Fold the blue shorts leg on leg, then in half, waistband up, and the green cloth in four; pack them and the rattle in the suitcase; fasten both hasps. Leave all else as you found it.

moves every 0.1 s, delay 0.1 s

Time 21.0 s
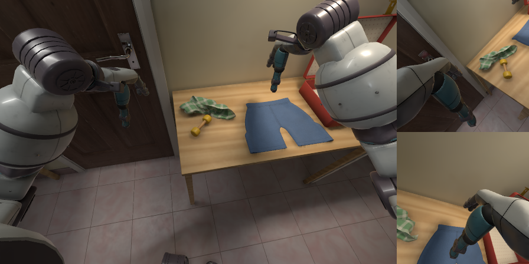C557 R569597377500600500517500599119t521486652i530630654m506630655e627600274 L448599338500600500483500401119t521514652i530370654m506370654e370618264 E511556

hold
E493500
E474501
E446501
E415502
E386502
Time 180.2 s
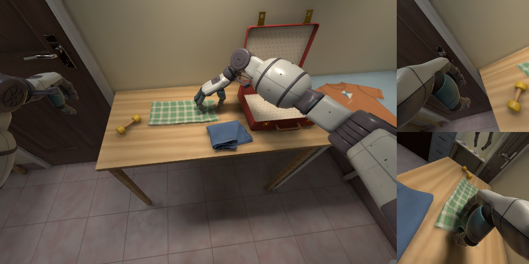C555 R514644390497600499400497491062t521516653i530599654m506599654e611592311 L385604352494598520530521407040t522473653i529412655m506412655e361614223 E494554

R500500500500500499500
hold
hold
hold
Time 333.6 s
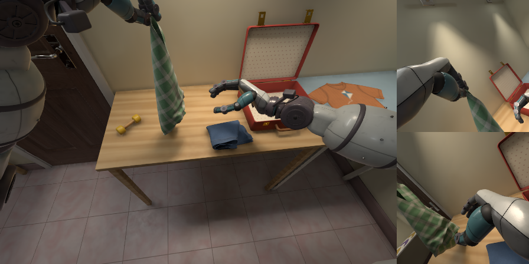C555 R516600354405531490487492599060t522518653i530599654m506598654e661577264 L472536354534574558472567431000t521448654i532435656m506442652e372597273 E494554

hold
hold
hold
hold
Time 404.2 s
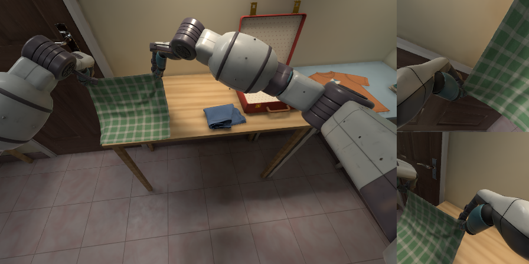C555 R457602395463593502462483591000t520551653i531564655m504557653e591581325 L384604385454587517496517402000t520447653i532435656m506442652e358596252 E494554

hold
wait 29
R501499497 L500499497
R501498494 L501497494i496527487
R501496492 L502496492
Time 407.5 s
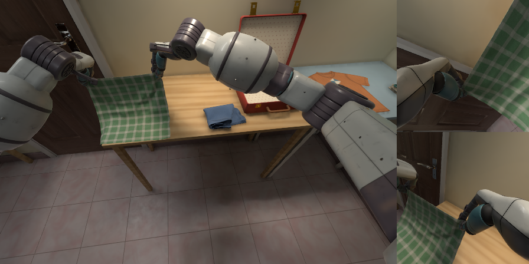C555 R457601393463593502462483591000t520551653i531564655m504557653e592582325 L384603384454587517496517402000t520447653i532435656m505441652e357595251 E494554

R502496492 L502496491
R502496492 L502497491e494495495
R502496491 L502496491
R502495490e506496499 L502495490
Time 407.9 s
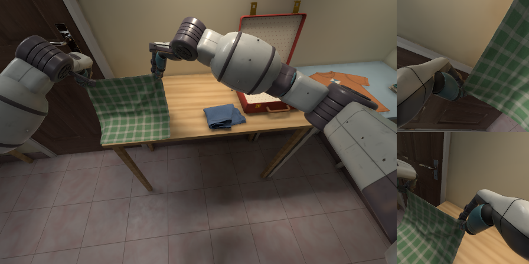C555 R458599390463593502462483591000t520551653i531564655m504557653e594581325 L385602380454587517496517402000t520447653i531435656m505441652e355594249 E494554

R502494489 L502495489
R502494489 L502495489
R502494488 L502495489
R503493489 L502494488
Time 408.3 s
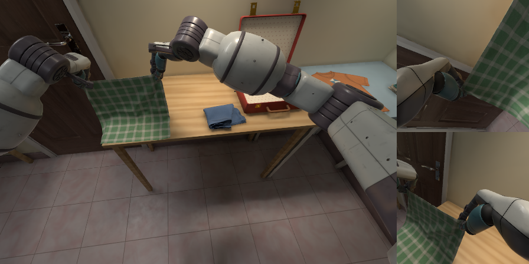C555 R459597385462593502462482591000t520551653i531564655m504557653e596581324 L386600375454587518496518402000t520447653i531435656m505441652e353593246 E494554

R502493488 L502494487
R502493487 L502493487
R502492486 L502492487
R502492487 L502492486
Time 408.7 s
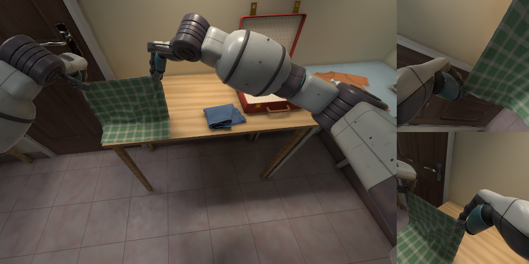C555 R460594380463593502462482591000t520551653i531564655m504557653e598580324 L387597370454587518496518402000t520447653i531435656m505441652e351591243 E494554

R502491486 L502492486
R502491486e505494501 L502491486
R501490486 L502491486
R501489486 L502490486
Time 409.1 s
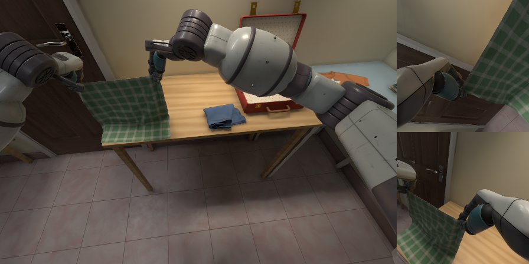C555 R461590374462593502462482591000t520551653i531564655m504557653e600578324 L388593363454587518496518402000t520447653i531435656m505441652e349589240 E494554

R502488486 L502489486
R502488485 L502489485
R502488485 L501488485
R501488485 L501487486
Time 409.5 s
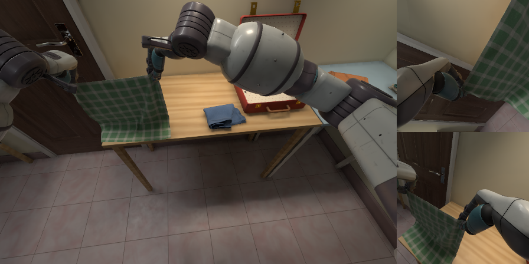C555 R462584367462593502462482591000t520551653i531564655m504557653e601577324 L389588357454587518496518402000t520447653i531435656m505441652e346586236 E494554

R501488485 L502487486
R502488485 L502487486
R502487485e502492502 L501487485
R501487485e502491502 L502487485
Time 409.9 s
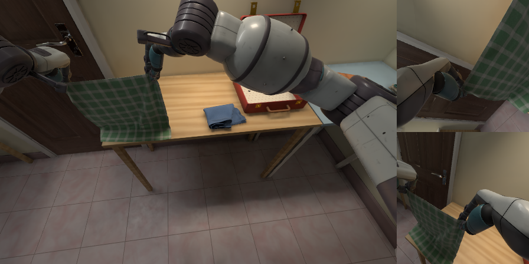C555 R463579361462593502462482591000t520551653i531564655m504557653e602575324 L390582351454587518496518402000t520447653i531435656m505441652e344582234 E494554

R501486485 L502487485
R502487485 L502486485
R502487485 L501486485
R502485485 L502485486
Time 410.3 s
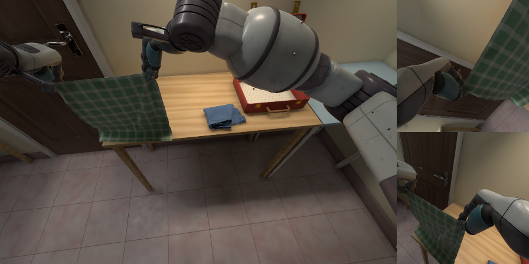C555 R464574354462593502462482591000t520551653i531564655m504557653e602572325 L391577344454587518496518402000t520447653i531435656m505441652e342579231 E494554

R501484485 L501484486
R501484485 L501485485
R501486485 L502487485
R502489485 L502490485
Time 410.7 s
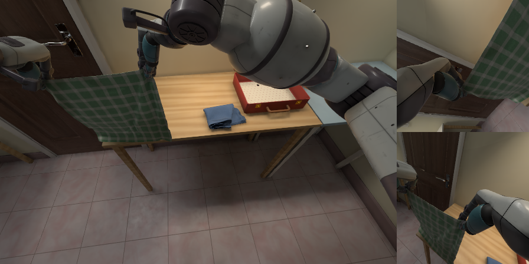C555 R464567348462593502462482591000t520551653i531564655m504557653e601569326 L392570338454587518496518402000t520447653i531435656m505441652e340575229 E494554

R502493485e500493502 L501493485
R502497482e501495501 L502497482
R502499480e500498501 L503499481
R502500482 L502500482e494488485
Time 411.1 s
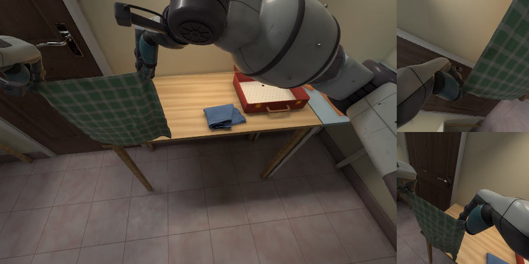C555 R465565340462593502462482591000t520551653i531564655m504557653e601567327 L393568330454587518496518402000t520447653i531435656m505441652e338571224 E494554

R502501486 L502501486499500500500e494488487
R501506490 L501507490e496491488
R500514494 L501515494
R500517497 L500517497
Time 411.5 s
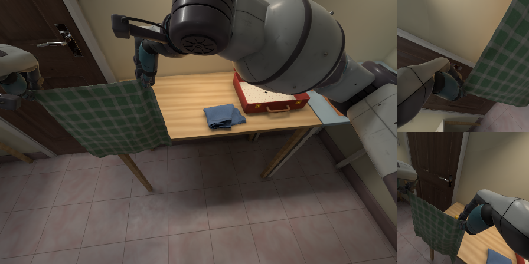C555 R466568335463593502462483591000t520551653i531564655m504557653e602569326 L393571325454587517496517402000t520447653i531435656m505441652e336567218 E494554

R500517499 L500516499
R500516503 L499515503
R500513508 L499513508
R499509511 L499509511
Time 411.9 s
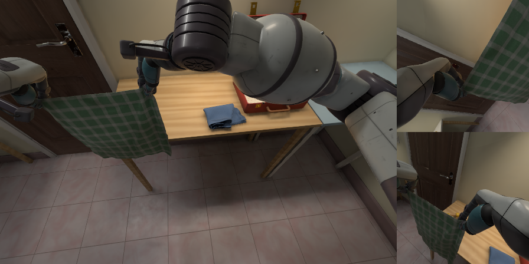C555 R466574337463593502462483591000t520551653i531564655m504557653e603573324 L393578327454587517496517402000t520447653i531435656m505441652e337569216 E494554

R499506512 L499505512
R499502512 L499502511
R499501511e501497500 L499501510
R499499510 L499500510
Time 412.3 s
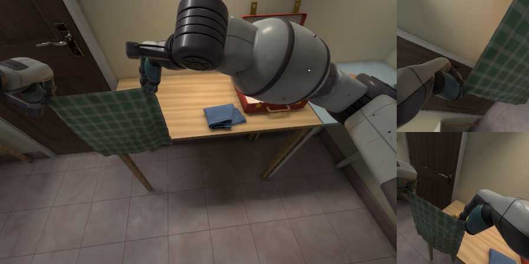C555 R465576341463593502462483591000t520551653i531564655m504557653e603574324 L393579331454587517496517402000t520447653i531435656m505441652e338573220 E494554

R499499510 L498499511
R499500510 L499500511
R499500510 L499500510
R499499510 L499499509
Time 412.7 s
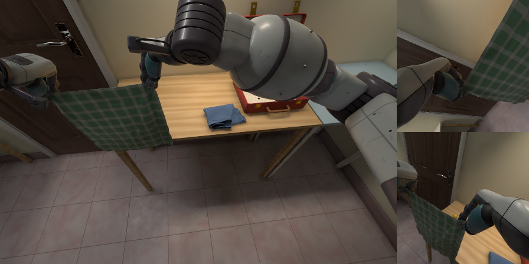C555 R465576346463593502462483591000t520551653i531564655m504557653e603573324 L392579336454587517496517402000t520447653i531435656m505441652e340576224 E494554

R499499508 L499499508
R499499504
hold
hold
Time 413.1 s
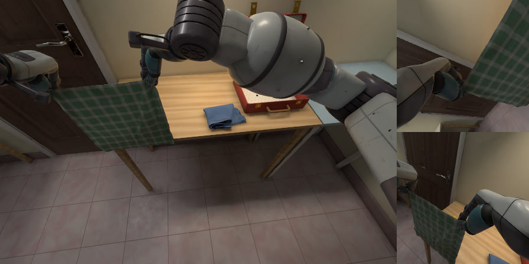C555 R464576348463593502462483591000t520551653i531564655m504557653e603573324 L392579338454587517496517402000t520447653i531435656m505441652e340577226 E494554

hold
hold
L500500501
hold
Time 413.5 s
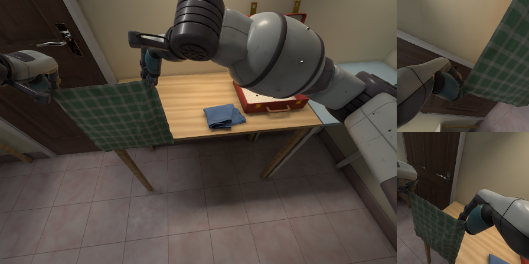C555 R464575348463593502462483591000t520551653i531564655m504557653e603573324 L392579338454587517496517402000t520447653i531435656m505441652e340577226 E494554

hold
hold
hold
hold
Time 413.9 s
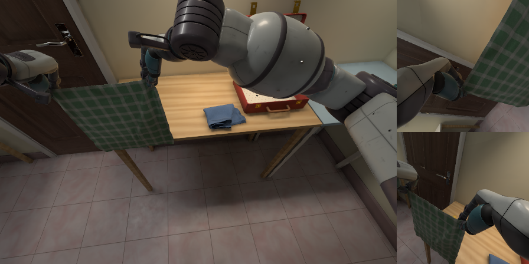C555 R464575348463593502462483591000t520551653i531564655m504557653e603573324 L392579338454587517496517402000t520447653i531435656m505441652e341577226 E494554

hold
R500500501
R500500504 L499500503
R500501507 L499501506
R499501509 L499501509
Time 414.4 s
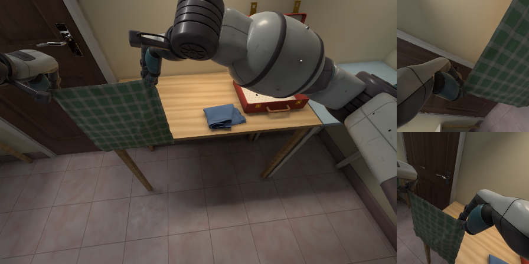C555 R464576350463593502462483591000t520551653i531564655m504557653e603573324 L391579340454587517496517402000t520447653i531435656m505441652e341578227 E494554

R499502510 L499502511
R499502511 L499503512
R499503513 L499503512
R498503514e500498501 L498502513
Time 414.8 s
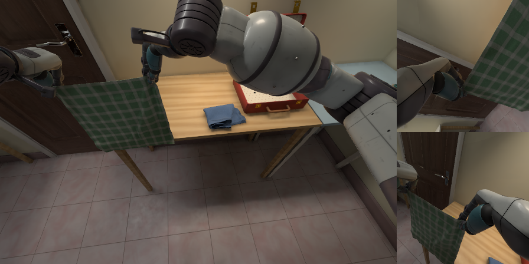C555 R464577354463593502462483591000t520551653i531564655m504557653e602574324 L391580344454587517496517402000t520447653i531435656m505441652e343580231 E494554

R498503514 L498504515
R498505515 L498506516
R498507516 L498507516
R499508516 L498507515
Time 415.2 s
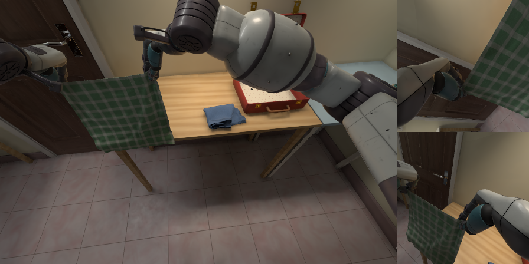C555 R462579361463593502462483591000t520551653i531564655m504557653e601574325 L390582351454587517496517401000t520447653i531435656m505441652e345583235 E494554

R499508516 L499508515
R498509515 L499509515
R498510515 L498511515
R498511514 L498512514
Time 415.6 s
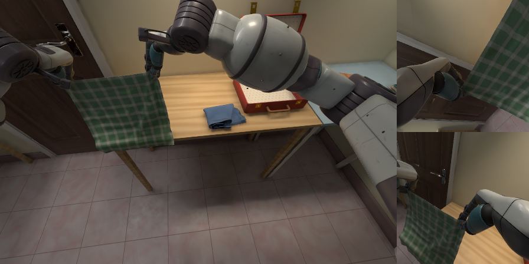C555 R462583368463593502462483591000t520551653i531564655m504557653e600575324 L389586358454587517496517401000t520447653i531435656m505441652e347586239 E494554

R499512513e500503499 L498512513
R499513512e500503499 L499512512501500500500e503504503
R499512512 L499513511e503503502
R499512511 L499512511
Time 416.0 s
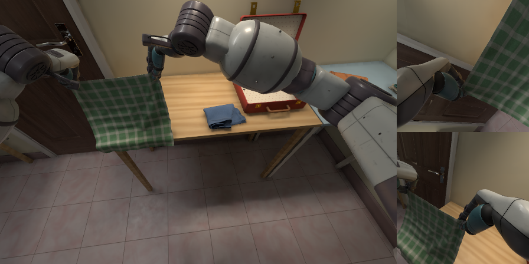C555 R461588373463593502462483591000t520551653i531564655m504557653e600577324 L388592363454587517496517402000t520447653i531435656m505441652e349589240 E494554

R499512510 L498512510
R500512509 L499512509
R499510509 L499511508
R499509508 L499510507
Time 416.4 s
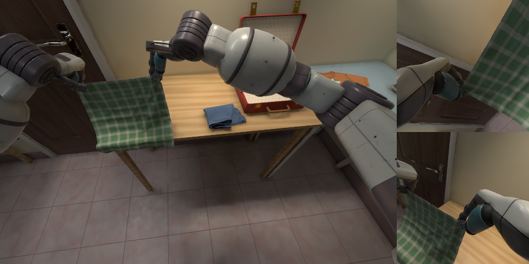C555 R460593377463593502462483591000t520551653i531564655m504557653e599579324 L388597367454587517496517402000t520447653i531435656m505441652e351591242 E494554

R499509506 L499509506
R500508505 L500507505
R500507504 L500506504
R500504502 L500504502
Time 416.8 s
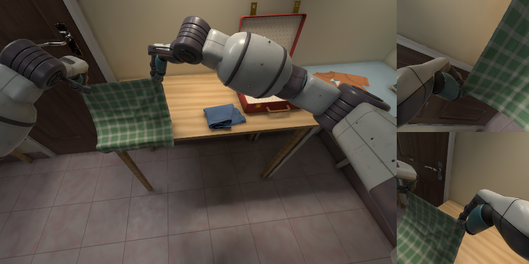C555 R460597380463593502462483591000t520551653i531564655m504557653e598581323 L388600370454587517496517402000t520447653i531435656m505441652e352593242 E494554

hold
hold
hold
hold
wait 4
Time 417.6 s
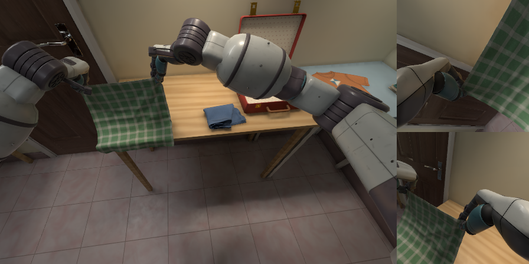C555 R460597380463593502462483591000t520551653i531564655m504557653e598581323 L388600370454587517496517402000t520447653i531435656m505441652e352593242 E494554

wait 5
R500500501 L499500501
R499500502 L499499503
R499500503 L499499504
R499501503 L499499504
R499501504 L499499505
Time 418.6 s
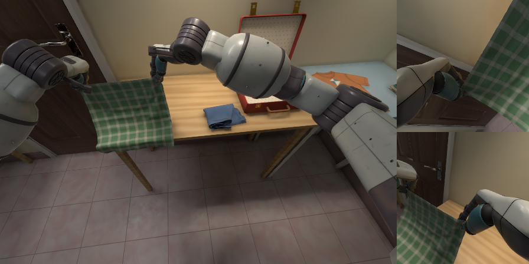C555 R460597381463593502462483591000t520551653i531564655m504557653e598581323 L387600371454587517496517402000t520447653i531435656m505441652e352593243 E494554

R499501504 L499499505
R500500505 L499499505
R500500505 L499498505
R499500504 L499498505
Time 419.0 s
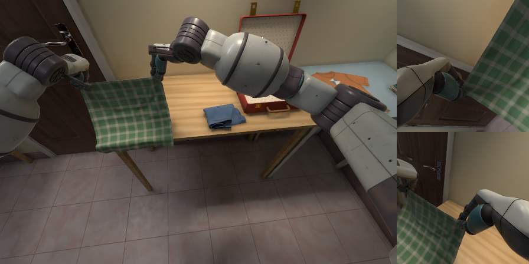C555 R459597383463593502462483591000t520551653i531564655m504557653e597581324 L387599374454587517496517402000t520447653i531435656m505441652e353593245 E494554

R499501503 L499499505
R499501503 L499499504
L499499503
R500500501
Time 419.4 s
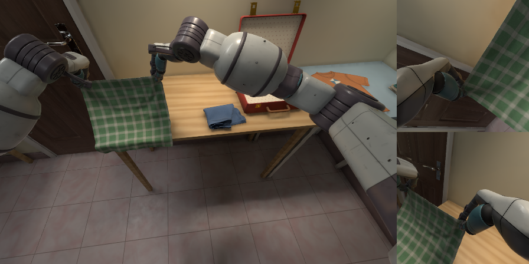C555 R459597384463593502462483591000t520551653i531564655m504557653e596581324 L386599375454587517496517402000t520447653i531435656m505441652e354593246 E494554

hold
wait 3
L500499501
L500498501
L500498502
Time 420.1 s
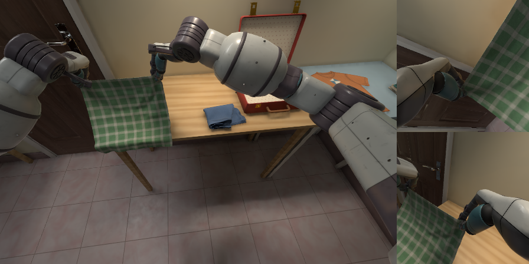C555 R459597384463593502462483591000t520551653i531564655m504557653e596581324 L386599376454587517496517402000t520446653i531435656m505441652e354593247 E494554

R501500501 L500498503
L500497503
L500497502
L500497502
